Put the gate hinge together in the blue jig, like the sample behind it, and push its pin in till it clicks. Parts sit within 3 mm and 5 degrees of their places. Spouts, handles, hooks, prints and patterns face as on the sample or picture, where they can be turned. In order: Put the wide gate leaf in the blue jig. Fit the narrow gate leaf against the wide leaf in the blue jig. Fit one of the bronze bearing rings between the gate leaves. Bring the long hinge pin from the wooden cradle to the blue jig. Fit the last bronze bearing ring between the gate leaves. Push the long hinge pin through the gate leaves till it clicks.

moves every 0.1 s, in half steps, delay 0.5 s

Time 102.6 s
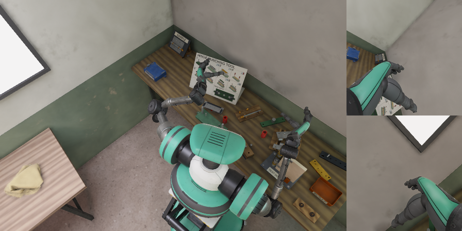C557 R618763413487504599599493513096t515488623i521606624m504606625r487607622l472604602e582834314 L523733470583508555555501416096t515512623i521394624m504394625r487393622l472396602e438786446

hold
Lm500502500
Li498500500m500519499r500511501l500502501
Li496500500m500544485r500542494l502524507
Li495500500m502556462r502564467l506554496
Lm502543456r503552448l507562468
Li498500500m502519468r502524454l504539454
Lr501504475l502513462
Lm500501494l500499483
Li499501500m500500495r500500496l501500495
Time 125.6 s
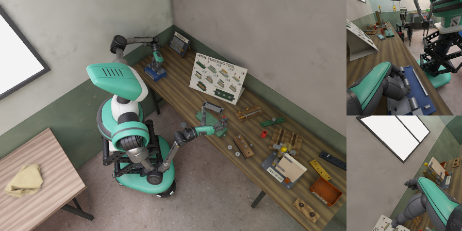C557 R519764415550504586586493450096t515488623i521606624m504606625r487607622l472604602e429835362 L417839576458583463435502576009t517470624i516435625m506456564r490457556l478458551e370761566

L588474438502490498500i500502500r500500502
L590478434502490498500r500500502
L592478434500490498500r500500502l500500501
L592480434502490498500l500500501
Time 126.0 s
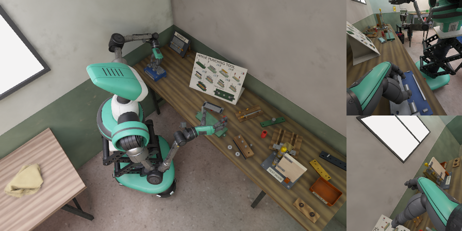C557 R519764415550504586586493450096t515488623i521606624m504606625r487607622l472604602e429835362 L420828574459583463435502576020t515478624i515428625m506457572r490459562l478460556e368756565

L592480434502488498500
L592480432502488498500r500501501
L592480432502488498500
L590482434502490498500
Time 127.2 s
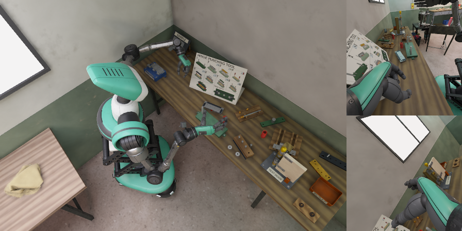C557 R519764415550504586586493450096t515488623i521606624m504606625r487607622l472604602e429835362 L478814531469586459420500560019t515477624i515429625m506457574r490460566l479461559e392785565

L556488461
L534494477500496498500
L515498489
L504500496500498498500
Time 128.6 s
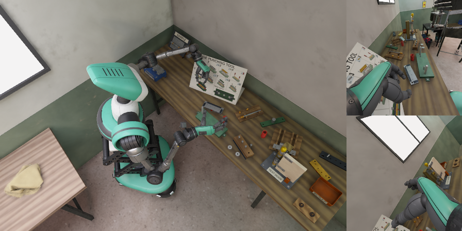C557 R519764415550504586586493450096t515488623i521606624m504606625r487607622l472604602e429835362 L505808511475587458414500551019t515477624i515429625m506457574r490460566l479461559e418792555

B510486498
B516478497
B521470496
B526463494
B529458493
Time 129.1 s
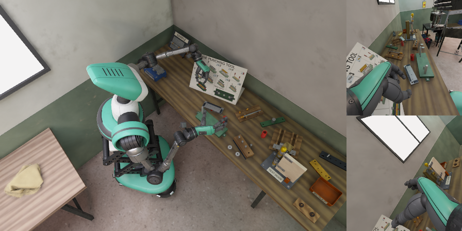C557 R520764414550504586586493450096t515488623i521606624m504606625r487607622l472604602e430835361 L506808510475587458414501551019t515477624i515429625m506457574r490460566l479461559e419792554

B533453493
B536449493
B538445492
B539443491
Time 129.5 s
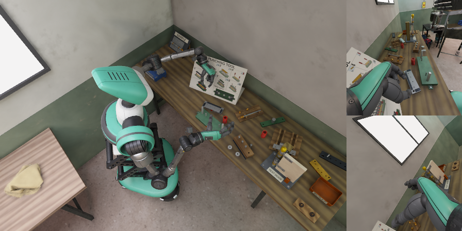C557 R530764403551504586586493449096t515488623i521606624m504606625r487607622l472604602e440835351 L518808499475587458415500552019t515477624i515429625m506457574r490460566l479461559e431792544

B541442491
B541442492
B540442492
B538444492
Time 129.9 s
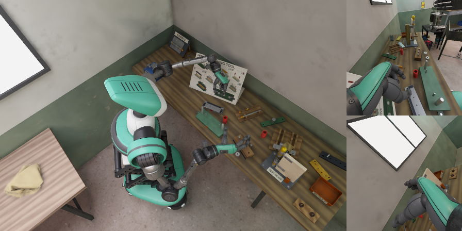C557 R549764382553504585585493447096t515488623i521606624m504606625r487607622l472604602e457835332 L538808478474587459416500554019t515477624i515429625m506457574r490460566l479461559e452792525

B537448492
B534452493
B530456493
B526462494
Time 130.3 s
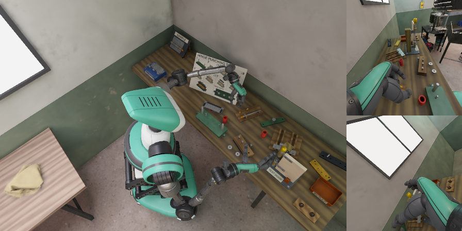C557 R569764357555504583583493445096t515488623i521606624m504606625r487607622l472604602e476835310 L561808454473587460417500556019t515477624i515429625m506457574r490460566l479461559e477792503

L496498502 B522469495
B517476497
B512483498
B507491499
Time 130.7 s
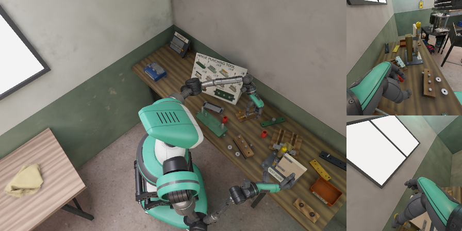C557 R586765335557504582582493443096t515488623i521606624m504606625r487607622l472604602e492835290 L580808432472587460419500558019t515477624i515429625m506457574r490460566l479461559e497792483

hold
hold
hold
hold
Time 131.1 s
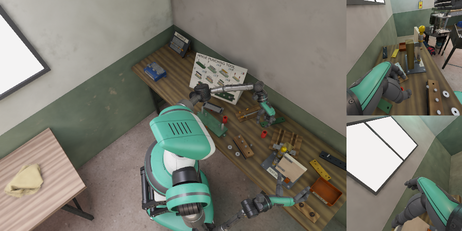C557 R595765323558504581582494442096t515488623i521606624m504606625r487607622l472604602e500835280 L590808421471587461419500559019t515477624i515429625m506457574r490460566l479461559e507792473

hold
hold
hold
hold
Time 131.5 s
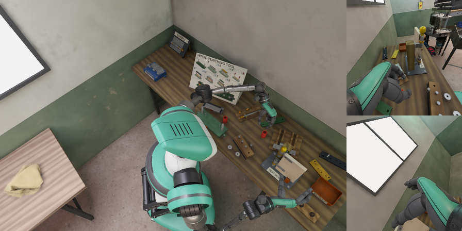C557 R595764323558504581581493442096t515488623i521606624m504606625r487607622l472604602e500835279 L590808421471587460419500559019t515477624i515429625m506457574r490460566l479461559e507792472

L507504495t500506500i500494500
L517510487500498500500t500512500i500489500
L534520477502494500500t500516500i500484500
L549528470502492498500t500518500i500483500
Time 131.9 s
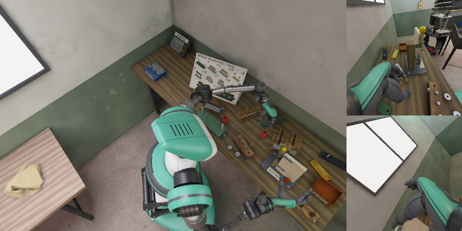C557 R595764323558504581581493442096t515488623i521606624m504606625r487607622l472604602e500835279 L590808420471587460419500559019t515477624i515429625m506457574r490460566l479461559e507792472

L562536459502490498500
L570540454502490498500
L573544452502490498500i500498500
L573544452502488496500
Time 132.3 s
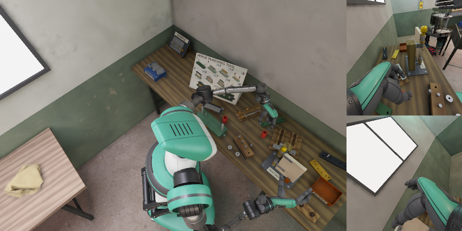C557 R595764323558504581581493442096t515488623i521606624m504606625r487607622l472604602e500835279 L594811418472587460418500557034t515487624i515419625m506457574r490460566l479461559e510793470

L566540456502488498500
L556532463502490498500
L540524475502494498500
L526514484502496498500
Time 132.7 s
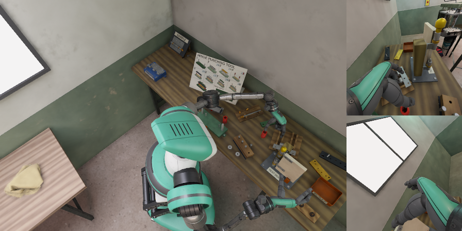C557 R595764323558504581581493442096t515488623i521606624m504606625r487607622l472604602e500835279 L608819409475588460415500552053t515500624i515407625m506457574r490460566l479461559e520794460

L511506493
L502502498500498498500
hold
hold
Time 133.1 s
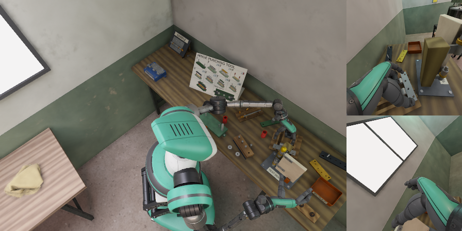C557 R595764323558504581581493442096t515488623i521606624m504606625r487607622l472604602e500835279 L620826401478589459411499546053t515500624i515407625m506457574r490460566l479461559e528794449

L506508503
L511518507
L517532512
L521542514
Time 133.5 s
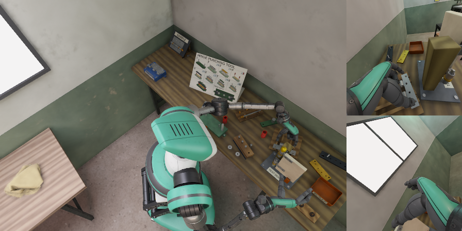C557 R595764323558504581581493442096t515488623i521606624m504606625r487607622l472604602e500835279 L621827400479589459411500545053t515500624i515407625m506457574r490460566l479461559e529794448

L515544509
L508540505
L502534502
L500526502
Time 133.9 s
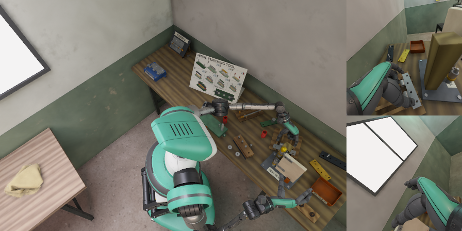C557 R595764323558504581581493442096t515488623i521606624m504606625r487607622l472604602e500835279 L624831401479589459411500545053t515500624i515407625m506457574r490460566l479461559e530794445

L500514500
hold
L500500500
hold
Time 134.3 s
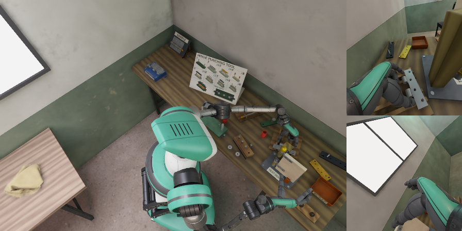C557 R595764323558504581581493442096t515488623i521606624m504606625r487607622l472604602e500835279 L626840403479589459411500545053t515500624i515407625m506457574r490460566l479461559e532795441

Lt500497500i500502500
L498502500t500495500i500505500
L498504500t500495500
Lt500495500i500505500
Lt500495500i500505500
Lt500495500i500505500
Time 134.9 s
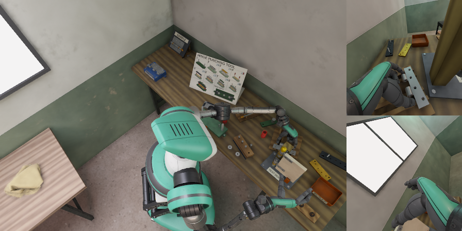C557 R595764323558504581581493442096t515488623i521606624m504606625r487607622l472604602e500835279 L626842403479589459411500545053t515500624i515407625m506457574r490460566l479461559e532795440

Lt500496500i500499500
Lt500496500i500504500
Lt501485499i501516499m500500498r500499498l500499498
Lt501475497i502528496m500500497r500500497l501500497
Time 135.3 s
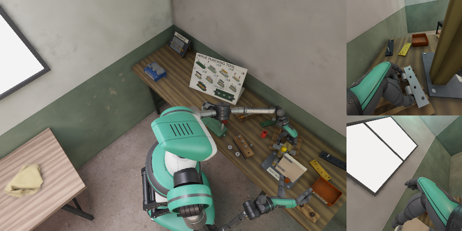C557 R595764323558504581581493442096t515488623i521606624m504606625r487607622l472604602e500835279 L626842403479589459411500545044t515494624i515413625m506457574r490460566l479461559e532796440

L498496498t502471496i503530495m500500497
L496486496t503469495i503530495m500500497r500500497l501500497
L495474490m500500497r500500497
L488462477m500500497l500500498e492496521
L485448469i502530494m500500497r500500497l500500498
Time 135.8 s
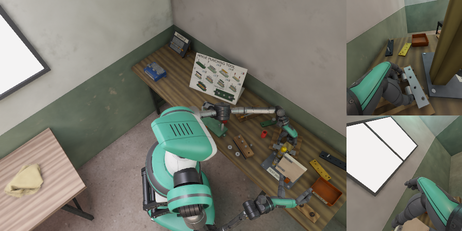C557 R595764323558504581581493442096t515488623i521606624m504606625r487607622l472604602e500835279 L626842403479589459411500545039t515491624i515416625m506457573r490460565l479461558e532796440

L484432473
L487420485502502498500m500500497r500499497l500499498
L485414507505506494500
L478414526505512490500
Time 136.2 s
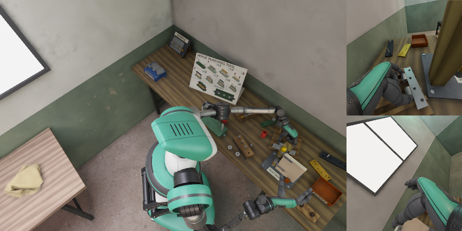C557 R595764323558504581581493442096t515488623i521606624m504606625r487607622l472604602e500835279 L625839401479589459411500545038t514490624i516417625m506457569r490460561l479461555e530796443

L470424547507518487500m500499498r499499498l500499499
L469440559509520485500
L475460550507516489500
L483474531503510492500m500499499r500498499l500499499
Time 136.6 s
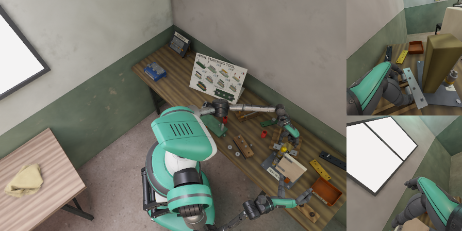C557 R595764323558504581581493442096t515488623i521606624m504606625r487607622l472604602e500835279 L622825397480590461411501546038t515490624i514417625m506457566r491460558l479460553e529792448

L493488513
L497494506500502500500
hold
hold
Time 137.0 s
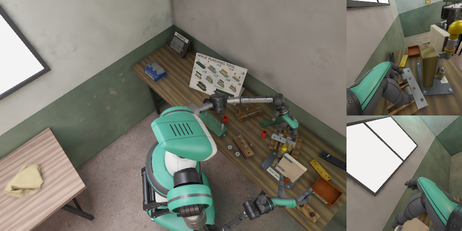C557 R595764323558504581581493442096t515488623i521606624m504606625r487607622l472604602e500835279 L616811407486594468418506556038t515490624i514417625m506456563r490459557l478459552e525789456

hold
hold
Lt501470494 B499501503
B496505511
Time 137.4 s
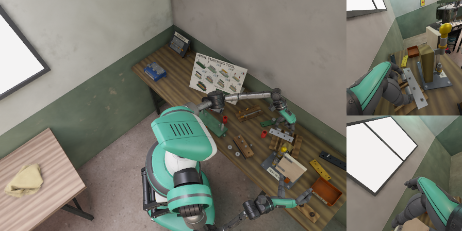C557 R595764323558504581581493442096t515488623i521606624m504606625r487607622l472604602e500835279 L615809410486594470420507559039t515490624i514417625m506455563r490457556l478458551e525789457

B492510522
L496496504 B488516534
B484521546
B480525556
B477528564
B474531571
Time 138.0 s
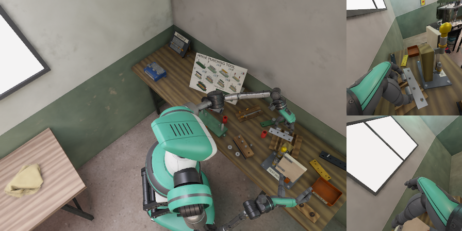C557 R595765326556504583583494444096t515488623i521606624m504606625r487607622l472604602e501835282 L613809414487594470418507557039t514490624i514417625m506455563r490457556l478458551e520789461

B472533576
B471534579
B471535579
B471534579
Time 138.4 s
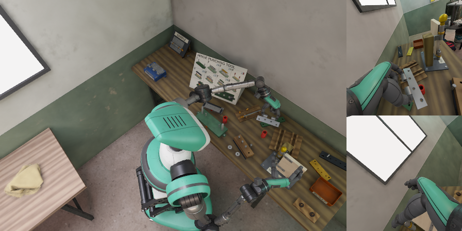C557 R590764355544504590590493456096t515488623i521606624m504606625r487607622l472604602e503835299 L595809444491594468411507545039t514490624i514417625m506455563r490457556l478458551e494789478

B472533576
L498496498502500500500 B474531571
B476529564
B479525557
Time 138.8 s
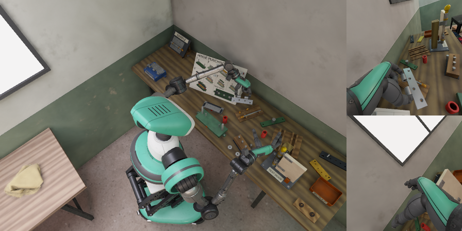C557 R573764397523504597597493478096t515488623i521606624m504606625r487607622l472604602e501835323 L558809484499594466403507524039t514490624i514417625m506455563r490457556l478458551e451789495

B483520547
B488516536
B492511524
B496505512
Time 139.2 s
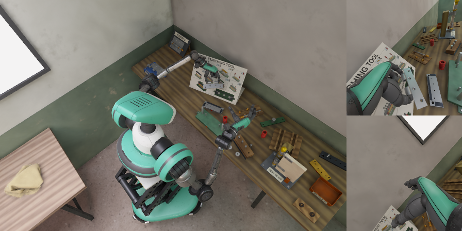C557 R548764432501504600600493499096t515488623i521606624m504606625r487607622l472604602e494835344 L515809515506594468400507503039t514490624i514417625m506455563r490457556l478458551e409789502

hold
hold
hold
hold
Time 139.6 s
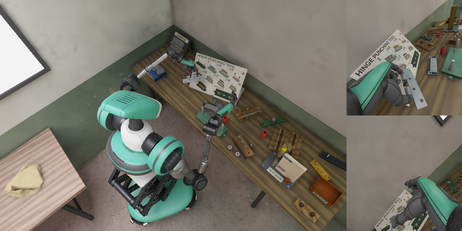C557 R530764450489504599599493512096t515488623i521606624m504606625r487607622l472604602e489835354 L486809528510594469401508490039t514490624i514417625m506455563r490457556l478458551e387789502

hold
hold
hold
L490498503504504498500
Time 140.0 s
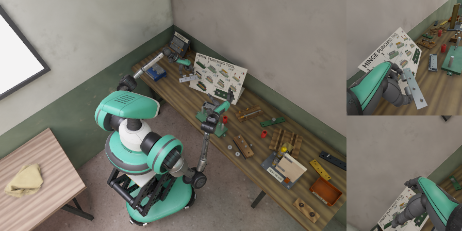C557 R529764451487504599599493513096t515488623i521606624m504606625r487607622l472604602e489835355 L484809528510595469401507489039t514490624i514417625m506455563r490457556l478458551e386789502

L475500508508508499500
L452502516512514497500
L434502522517520493500
L423504529521524492500
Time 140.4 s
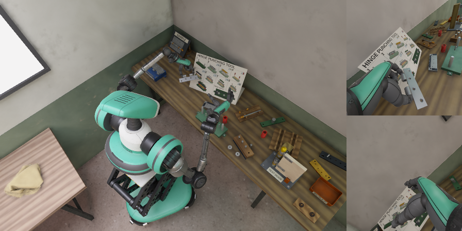C557 R529764451487504599599493513096t515488623i521606624m504606625r487607622l472604602e489835355 L484809528510594469401507489039t514490624i514417625m506455563r490457556l478458551e386789502

L419504529523524492500
L417506529525524494500
L415506529525526494500
L415504531523526494500
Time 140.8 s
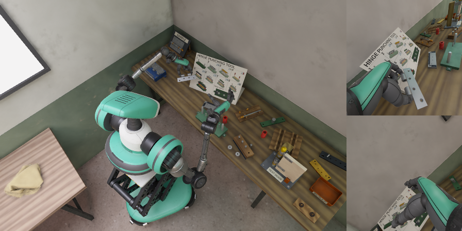C557 R529764451487504599599493513096t515488623i521606624m504606625r487607622l472604602e489835355 L477810531510596475401510497039t514490624i514417625m506455563r490457556l478458551e379790502

L417504531523526494500
L417506529523526494500e445492491
L417506529523526492500e445490489
L415506529523526492500e449490487
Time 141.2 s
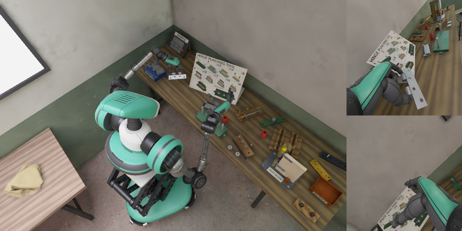C557 R529764451487504599599493513096t515488623i521606624m504606625r487607622l472604602e489835355 L460812538513599490402514516039t514490624i514417625m506455563r490457556l478458551e366792502

L415506529525526494500e453490488
L417506531525526494500
L417506531523526494500
L417506531523524494500
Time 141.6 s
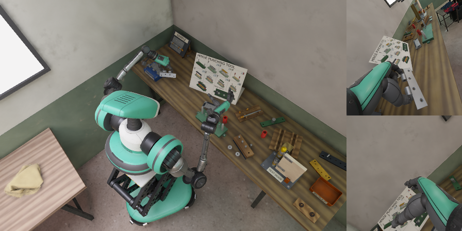C557 R529764451487504599599493513096t515488623i521606624m504606625r487607622l472604602e489835355 L443813545517598504408514537039t514490624i514417625m506455563r490457556l478458551e354790500

L415508531525524494500
L415510531525526492500
L419514527523526494500
L438528521516518495500
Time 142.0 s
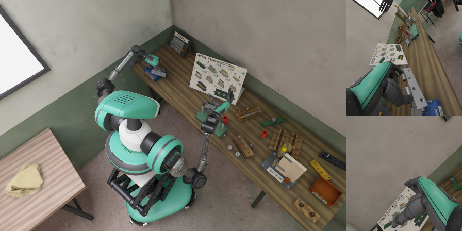C557 R529764451487504599599493513096t515488623i521606624m504606625r487607622l472604602e489835355 L426815553525595518418511556039t514490624i514417625m506455563r490457556l478458551e345789497

L461542515512512497500
L483542507
L496530502
L500514498
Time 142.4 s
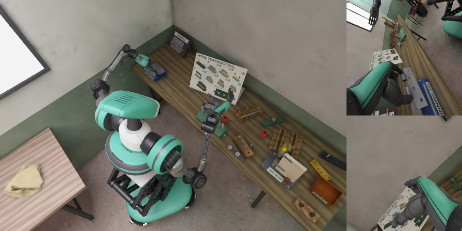C557 R528764451487504599599493513096t515488623i521606624m504606625r487607622l472604602e489835355 L408817560535589529430504571039t514490624i514417625m506455563r490457556l478458551e338787494

hold
hold
hold
hold
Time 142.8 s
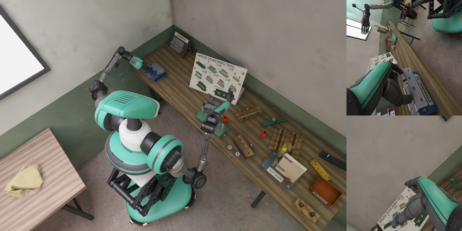C557 R529764451487504599599493513096t515488623i521606624m504606625r487607622l472604602e489835355 L401825563539586532436500576039t514489624i514417625m506455563r490457556l478458551e337788493

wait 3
L508502505
L513506509
L519512514500502498500
L522514518
L524516520
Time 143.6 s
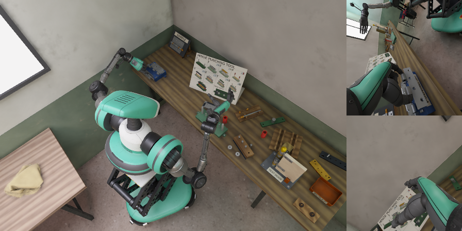C557 R529764451487504599599493513096t515488623i521606624m504606625r487607622l472604602e489835355 L401826563538587532435500576039t514489624i514417625m506455563r490457556l478458551e337789493

L524516518
L523518516500500500500
L520518518
L517520516
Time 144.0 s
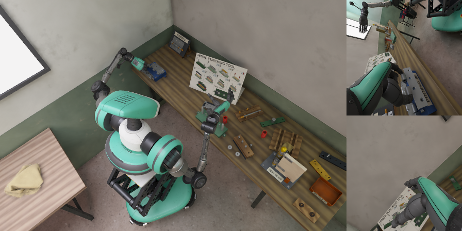C557 R529764451487504599599493513096t515488623i521606624m504606625r487607622l472604602e489835355 L404828565539586532436501577039t514489624i514417625m506455563r490457556l478458551e343791495

L515524511
L511524509
L507522507
L506518505
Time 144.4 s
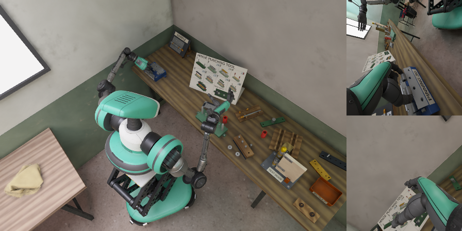C557 R529764451487504599599493513096t515488623i521606624m504606625r487607622l472604602e489835355 L409832569540586531436501577039t515489624i514417625m506455563r490457556l478458551e351792498

L506510505
hold
hold
hold
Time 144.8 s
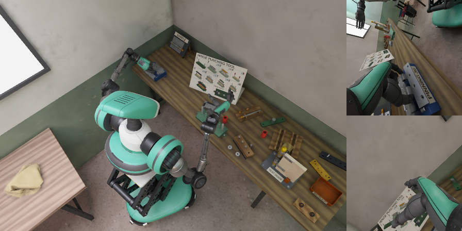C557 R528764451487504599599493513096t515488623i521606624m504606625r487607622l472604602e489835355 L412836571540586532436501577039t515490624i514417625m506455563r490457556l478458551e356793499

L498500500
L496498498
L496498500
L498500500
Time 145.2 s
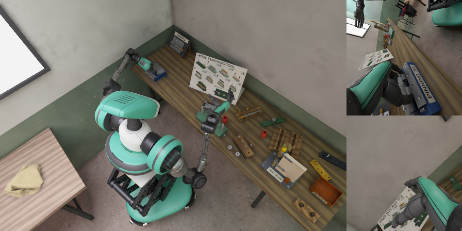C557 R529764451487504599599493513096t515488623i521606624m504606625r487607622l472604602e489835355 L413837572539586532436501577039t514490624i514417625m506455563r490457556l478458551e357793500

L502504502
L504510502
hold
hold
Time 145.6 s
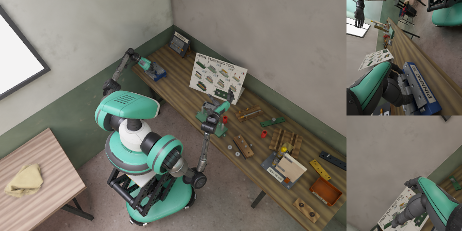C557 R529764451487504599599493513096t515488623i521606624m504606625r487607622l472604602e489835355 L413837572539586532436501577039t514490624i514417625m506455563r490457556l478458551e356793499

hold
hold
Ri499500500m500493500r500499500
Ri497500500m500467494r500480501l501492504
